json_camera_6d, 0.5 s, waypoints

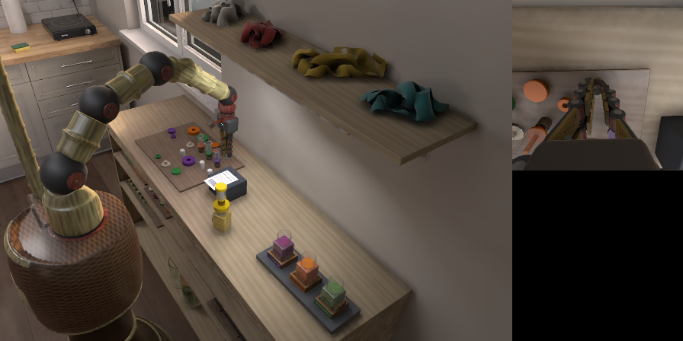R -126 -85 1890, -3 80 60, 60 49 -63, 12. Base. Camera 1112, 2 -80 -60
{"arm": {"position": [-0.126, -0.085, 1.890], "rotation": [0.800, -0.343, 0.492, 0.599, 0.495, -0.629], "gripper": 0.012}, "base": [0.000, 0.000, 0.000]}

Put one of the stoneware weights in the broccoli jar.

{"arm": {"position": [-0.105, -0.096, 1.826], "rotation": [0.800, -0.343, 0.492, 0.599, 0.495, -0.630], "gripper": 0.007}, "base": [0.000, 0.000, 0.000]}
